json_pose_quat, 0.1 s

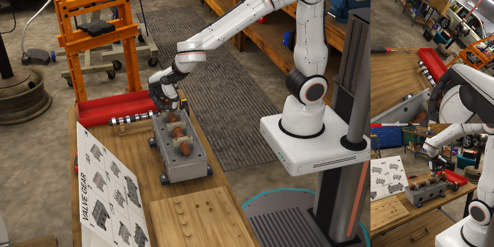R 559 -98 154, -1 0 -100, 52 -85 -1, 0, tips 24 54 154, 26 78 157, 9 64 91, -14 60 81, -31 59 74. Base. Camera 758 1172 958, -17 -81 -56, -97 24 -5
{"arm": {"position": [0.559, -0.098, 0.154], "rotation": [0.001, -0.963, -0.271, 0.007], "gripper": 0.000, "thumb": [0.024, 0.054, 0.154], "index": [0.026, 0.078, 0.157], "middle": [0.009, 0.064, 0.091], "ring": [-0.014, 0.060, 0.081], "little": [-0.031, 0.059, 0.074]}, "base": [0.000, 0.000, 0.000]}

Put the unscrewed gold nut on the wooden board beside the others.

{"arm": {"position": [0.560, -0.098, 0.154], "rotation": [-0.001, -0.911, -0.413, 0.003], "thumb": [0.026, 0.065, 0.149], "index": [0.028, 0.068, 0.152], "middle": [0.009, 0.064, 0.089], "ring": [-0.014, 0.061, 0.080], "little": [-0.031, 0.059, 0.073]}}
